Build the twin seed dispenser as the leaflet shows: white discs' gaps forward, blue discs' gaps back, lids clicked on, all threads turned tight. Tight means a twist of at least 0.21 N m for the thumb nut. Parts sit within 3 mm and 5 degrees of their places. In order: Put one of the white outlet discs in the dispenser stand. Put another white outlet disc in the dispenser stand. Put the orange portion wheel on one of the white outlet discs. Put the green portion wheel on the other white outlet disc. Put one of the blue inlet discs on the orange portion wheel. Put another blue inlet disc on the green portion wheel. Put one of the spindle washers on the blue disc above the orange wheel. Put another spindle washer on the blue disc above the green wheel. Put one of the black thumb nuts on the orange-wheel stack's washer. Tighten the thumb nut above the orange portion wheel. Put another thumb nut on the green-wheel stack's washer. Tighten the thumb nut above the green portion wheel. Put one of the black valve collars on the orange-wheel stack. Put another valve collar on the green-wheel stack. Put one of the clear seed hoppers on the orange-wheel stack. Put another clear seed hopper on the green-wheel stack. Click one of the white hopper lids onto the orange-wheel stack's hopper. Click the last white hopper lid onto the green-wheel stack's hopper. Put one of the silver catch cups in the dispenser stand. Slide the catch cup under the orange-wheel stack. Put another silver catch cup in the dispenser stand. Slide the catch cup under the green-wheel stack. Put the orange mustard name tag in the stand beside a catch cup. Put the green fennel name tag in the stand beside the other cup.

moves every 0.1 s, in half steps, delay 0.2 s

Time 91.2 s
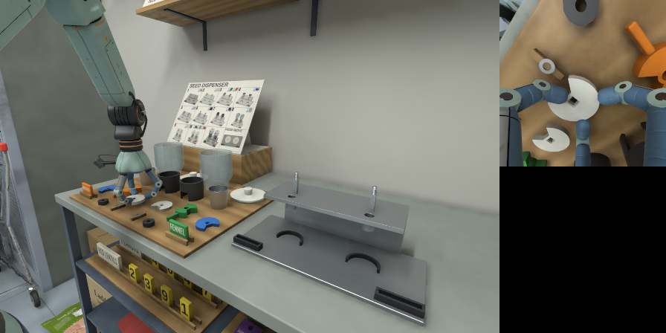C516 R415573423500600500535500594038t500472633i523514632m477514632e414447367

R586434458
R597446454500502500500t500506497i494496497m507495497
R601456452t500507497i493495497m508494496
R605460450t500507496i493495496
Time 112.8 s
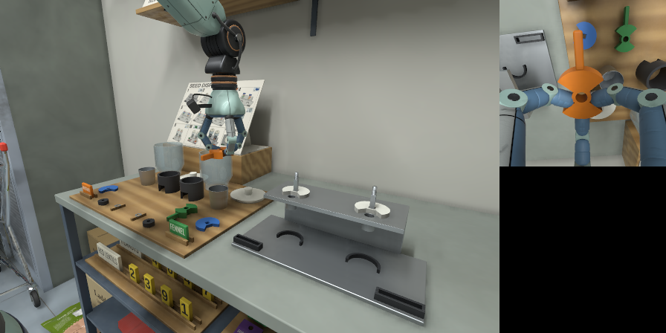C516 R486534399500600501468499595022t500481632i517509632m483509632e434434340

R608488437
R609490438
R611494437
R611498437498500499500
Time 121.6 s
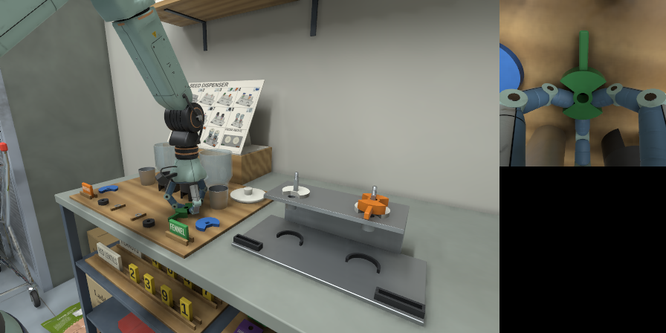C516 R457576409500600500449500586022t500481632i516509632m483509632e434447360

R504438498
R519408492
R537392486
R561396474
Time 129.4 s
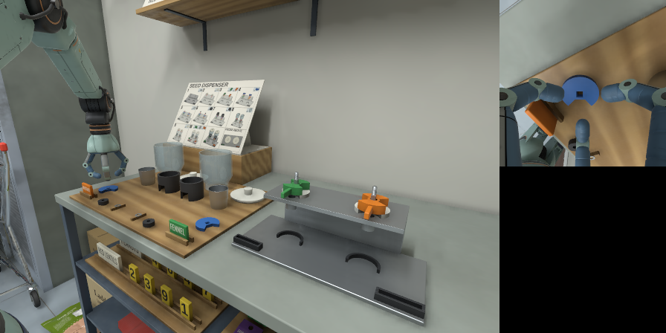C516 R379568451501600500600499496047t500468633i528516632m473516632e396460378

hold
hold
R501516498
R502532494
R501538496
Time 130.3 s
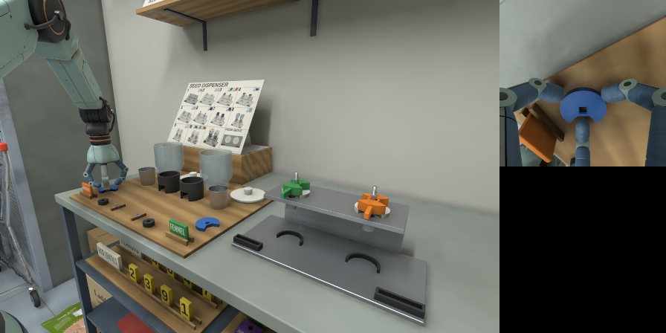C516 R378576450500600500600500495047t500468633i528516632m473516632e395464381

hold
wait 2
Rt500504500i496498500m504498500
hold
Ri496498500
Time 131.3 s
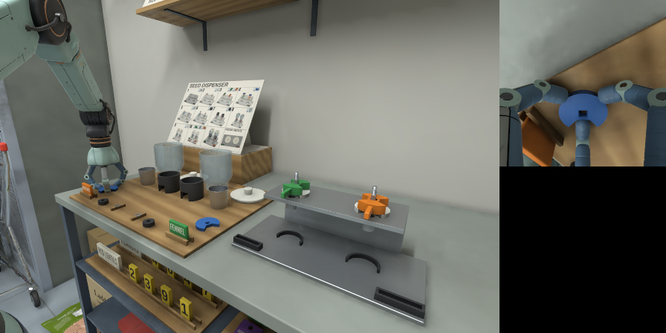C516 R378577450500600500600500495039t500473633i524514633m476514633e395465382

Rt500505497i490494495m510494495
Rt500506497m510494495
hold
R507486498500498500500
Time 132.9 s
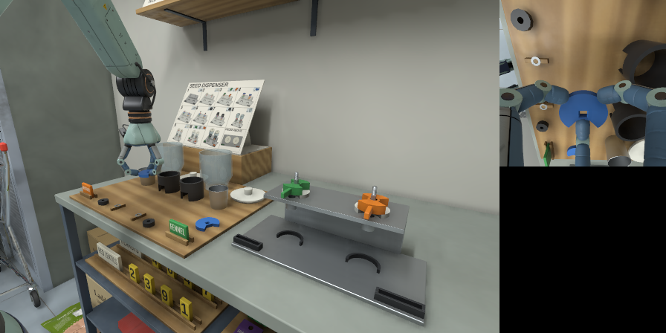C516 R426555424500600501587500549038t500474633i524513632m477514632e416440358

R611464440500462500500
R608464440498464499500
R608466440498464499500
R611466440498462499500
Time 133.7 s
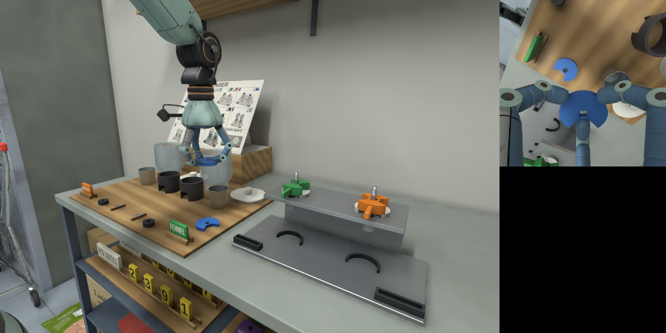C516 R473540397500600501547499588038t500474633i524513632m477514632e428432338

R613480436498462499500
R612486438498462499500
R613490436500462497500
R613494436500462497500
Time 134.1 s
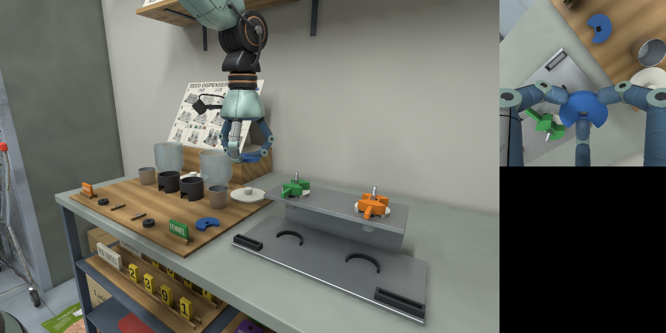C516 R497535384499600501521499598038t500474632i523513632m476514632e436433335

R613498436500462500500
R614500439500462500500
R614502439500460497500
R609502438500462497500
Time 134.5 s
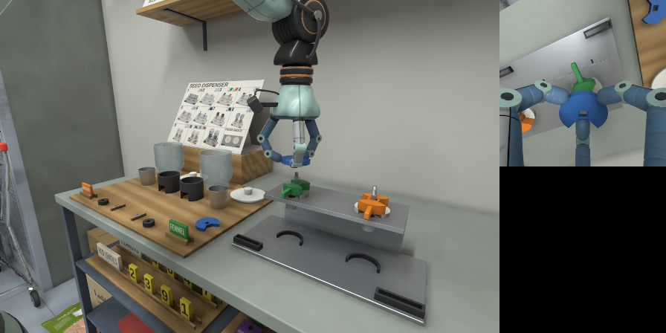C516 R522533370499600501492498600038t500474632i523513632m476514632e449438333

R607500439500464497500
R591506449500468497500
R557514469498480499500
R531514483498490499500
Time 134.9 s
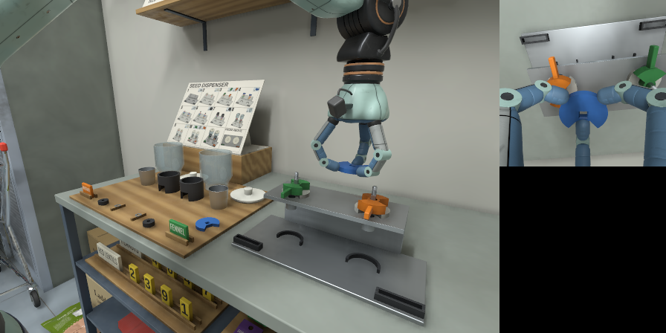C516 R545533357500600501465499594038t500474632i523513632m476514632e464449330

R512508494501496498500
R504504498501498498500
hold
hold
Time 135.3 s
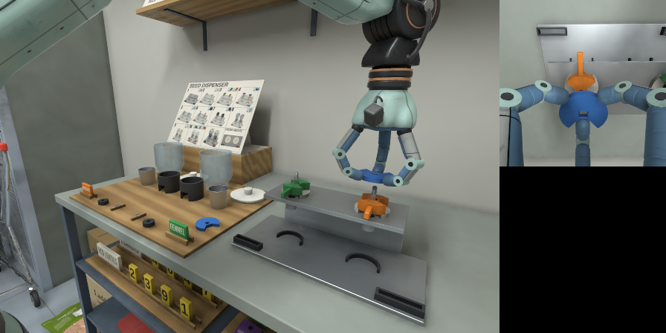C516 R552536354500600502458499591038t500474632i523514632m476514632e471455328

hold
hold
R501510498500498500500
R504520498500496500500
R503528500
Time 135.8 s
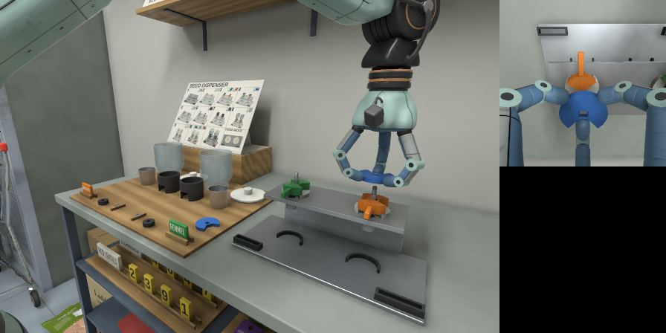C516 R552536354500600501457499590038t500474632i523514632m476514632e471455328

R500530500
R500530500
R500528500
R500518500
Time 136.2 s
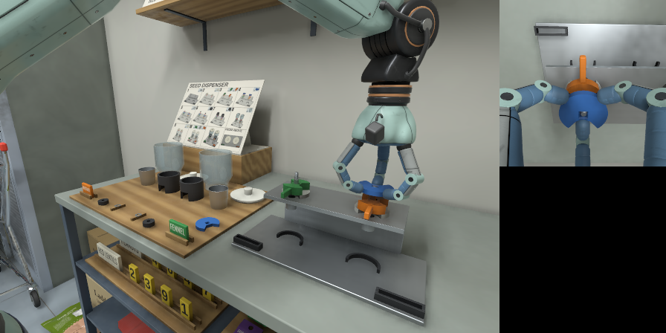C516 R552542353500600501456499590038t500474632i523513632m476514632e472456329

hold
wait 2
Rt500503498i495498498m505498498
Rt500501500i499500500m501500500
Rt500498500i502501500m498501500
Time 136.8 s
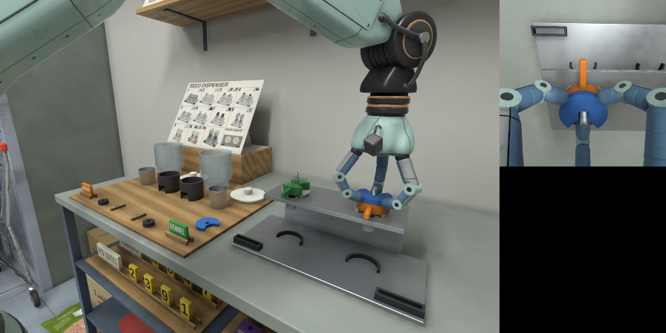C516 R552545353500600501456499590038t500474632i523513632m476514632e473457329

Rt500496500i503502500m497502500
hold
Rm499501500
Rt500499500
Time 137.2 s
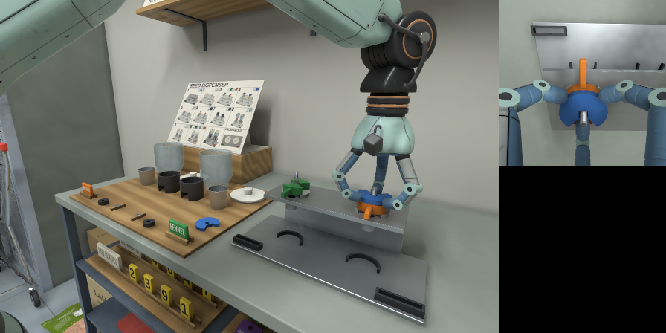C516 R552545353500600501456499590042t500472632i525514632m475515632e473457329

Rt500499500
Rm499500500
hold
R500486500
R500462500i501501500
R488452506499508502500
R468456515499522502500
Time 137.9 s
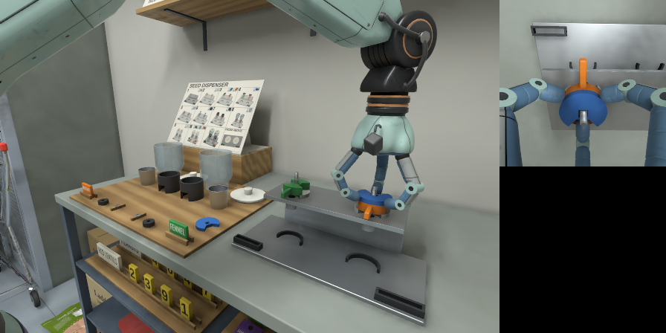C516 R552544353500600501456499590046t500469632i527515632m473516632e472457329

R439472529498542499500
R411486542498560499500
R394496551500572500500
R388500552500576500500
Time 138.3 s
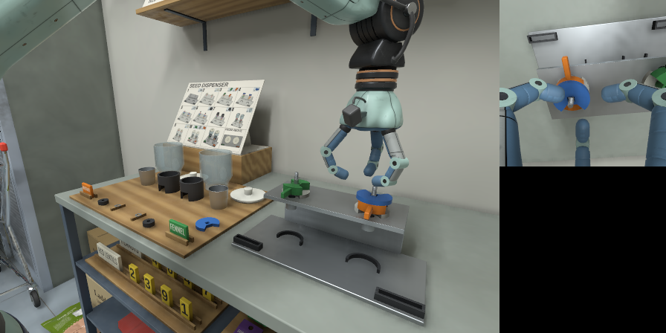C516 R545536356500600501472499596047t500469632i527516632m473516632e466450330

R389504550499576502500
R391508552500576503500
R394516551502574501500
R395526550502574501500
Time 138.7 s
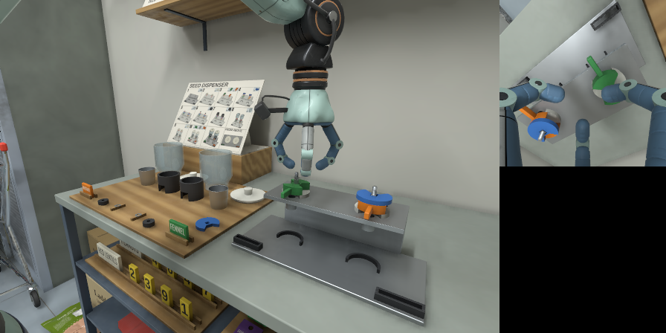C516 R521536367501600500526500596047t500469632i528516632m473516632e450439332

R396540548500572503500
R400554546499568502500
R410566544500564500500
R415578540502560501500
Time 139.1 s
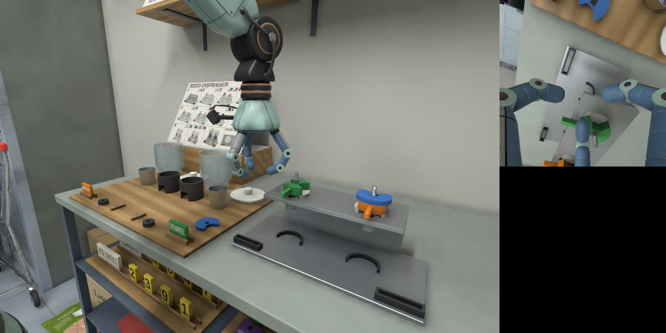C516 R498541378500600500573500568047t500469632i528516632m473516632e439434334

R423580536502554501500
R426582533500552500500
R441572527500542500500
R465554516502526501500
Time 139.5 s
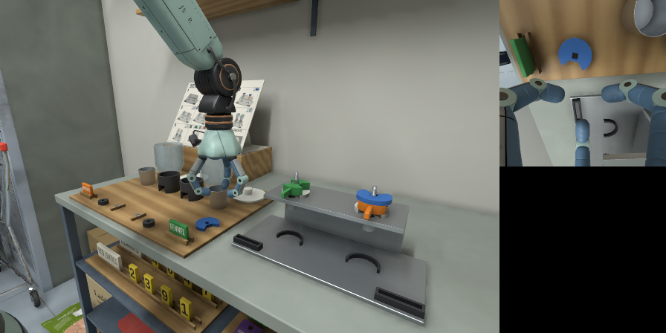C516 R480557387500600500595500530047t500469632i528516632m473516632e436436341

R485532506
hold
R499502502500500500500
hold
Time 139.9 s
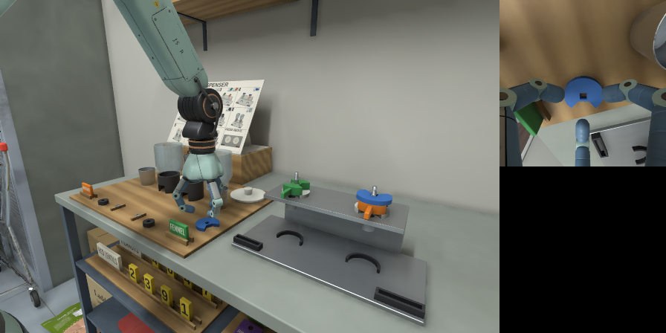C516 R471569391500600500600500509047t500469632i528516632m473516632e437440348

R500500500
R502508501
R502522504
R502532504
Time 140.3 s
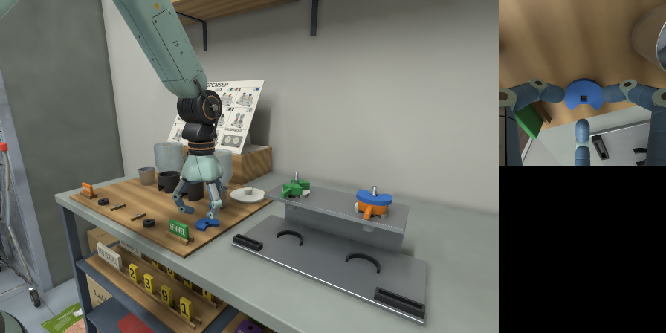C516 R471570391500600500600500509047t500469632i528516632m473516632e437440348

R502536501
R500528500
hold
hold
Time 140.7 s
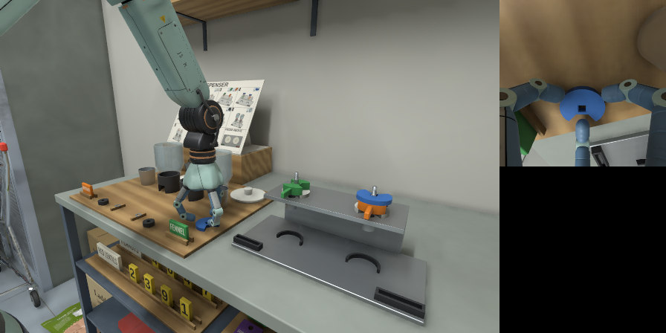C516 R471576391500600499600500509047t500469632i528516632m473516632e440443351

hold
Ri500499501
Rt500504500i496497500m504498500
hold
Ri496498500
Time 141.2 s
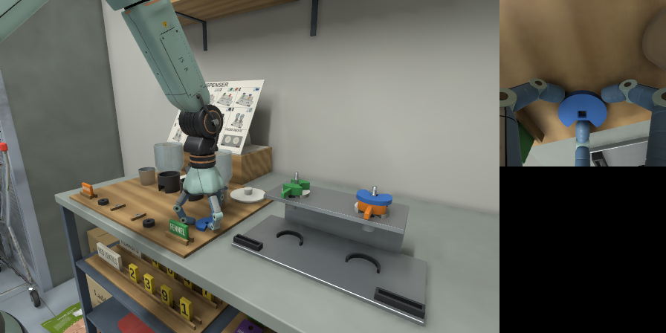C516 R471577392500600500600500509047t500469632i527516632m473516632e440444352

Rt500505500i496498500m504498500
Rt500502500i498499500m502499500
Rt500504498i495497497m505497497
Rt500506497i492495495m509494495
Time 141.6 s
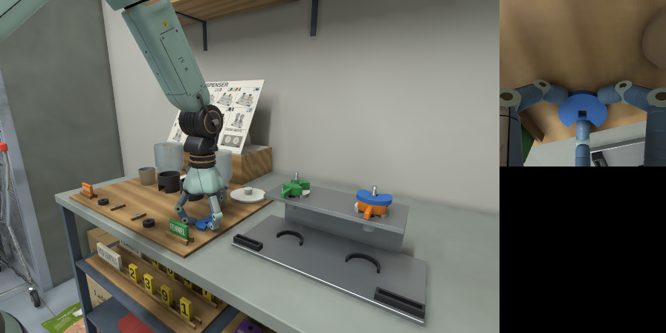C516 R471577392500600500600500509039t500473633i524514633m476514633e440444352

Ri491495495m509494495
Rt500506497
hold
R503486500500498500500
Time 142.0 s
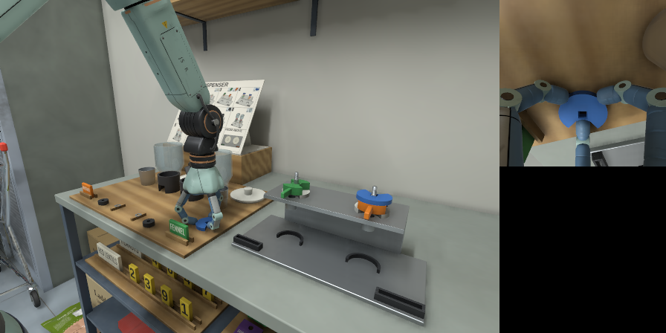C516 R471577391500600500600500509038t500473632i523513632m477514632e440444352

R507460498500492500500
R522432492500476500500
R544412486500452500500
R562408480500434500500
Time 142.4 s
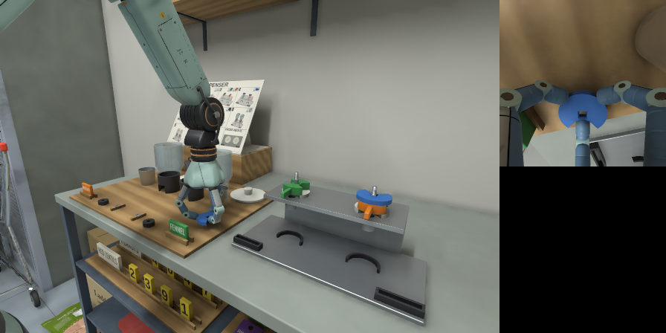C516 R472571391500600500599500514038t500473632i523513632m476514632e439442350

R571412477500424500500
R574422477500420500500
R573430476499418502500
R575434475497416500500
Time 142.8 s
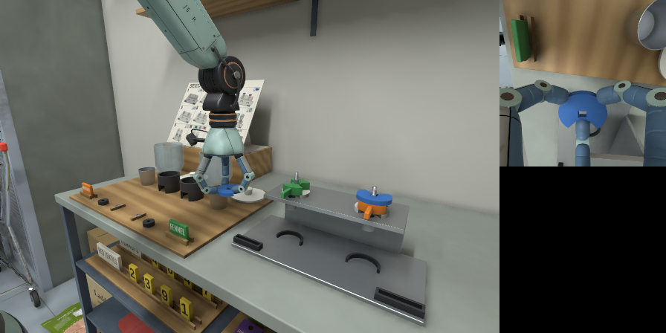C516 R485552387500600501580499560038t500473632i523513632m476514632e437436340

R574440477498418499500
R575448475500418500500
R574462474500418500500
R574476474498418499500
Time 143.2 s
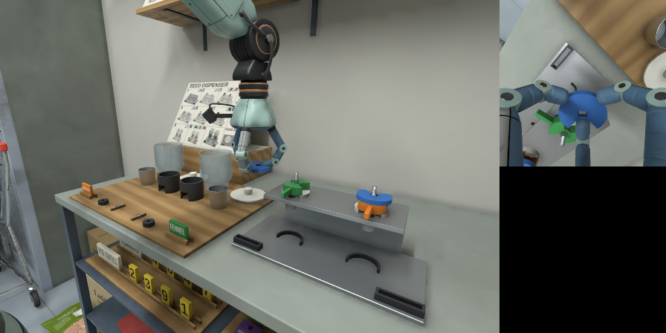C516 R502538382500600500530500595038t500473632i523513632m476514632e440435336

R570492479498422499500
R558504482498436499500
R534512489500460500500
R518512494501478498500
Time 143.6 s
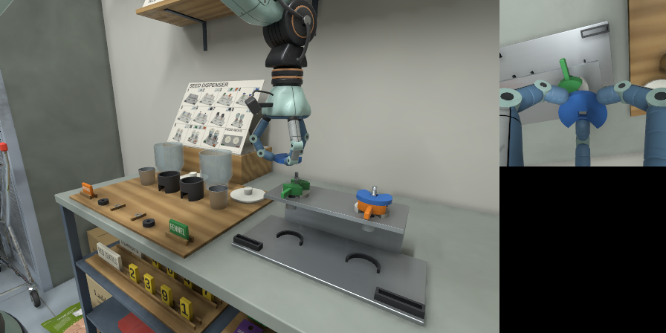C516 R517534376500600500472500596038t500473632i523513632m476514632e447438335

R507510498501490498500
R503504500498496499500t500507496i492497496m508495496
R503502500498498499500
R500500500
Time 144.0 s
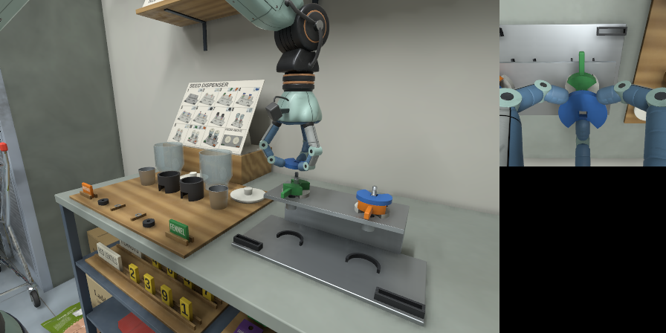C516 R521536375501600500458500591038t500473632i523513632m476514632e451441335

hold
hold
hold
R500502500497500500500
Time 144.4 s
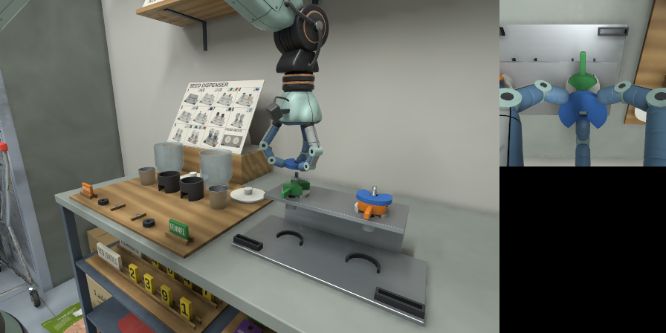C516 R521536375501600500457501590037t500474632i523513632m476514632e451441335

R500506497494502498500
R500512497
R500516500
R500522500
R500528500
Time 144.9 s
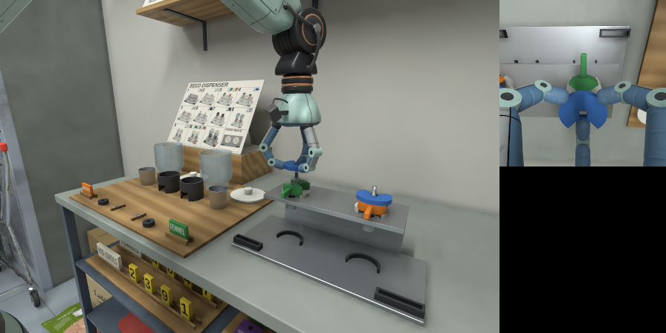C516 R521537375502600497458503591037t500474632i523513632m476514632e451441336

R500532500
R500528500
R500516500
hold
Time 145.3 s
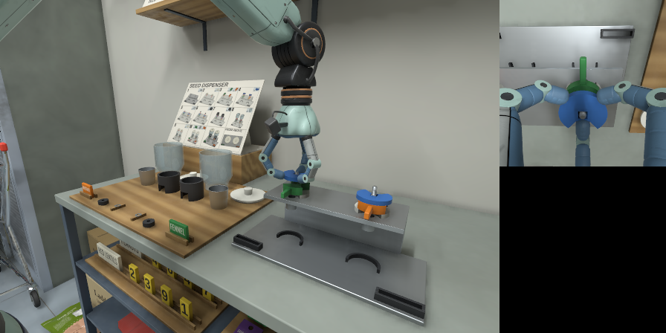C516 R521543375502600497458503591037t500474632i523513632m476514632e453443337

hold
hold
Rt500503498i496498498m504497498
Rt500500501i499500500m501500500
Rt500498500i502501500m498501500
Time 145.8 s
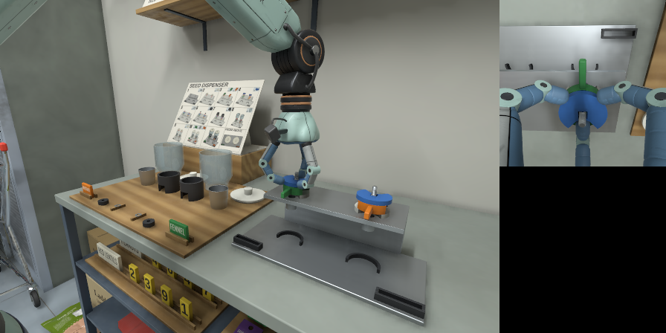C516 R521545375502600497458503591037t500474632i523513632m476514632e453443338

Rt500498500
hold
hold
Rt500499500
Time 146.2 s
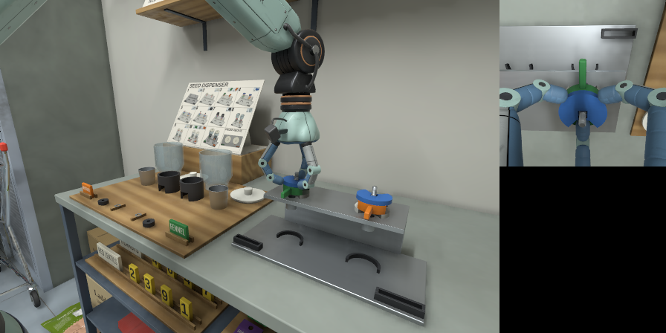C516 R521545375502600497458503591041t500472633i525514632m474515632e453443338

Ri501501500
R500484500
R500456500i501501501m500500501
R492444501
R475452506
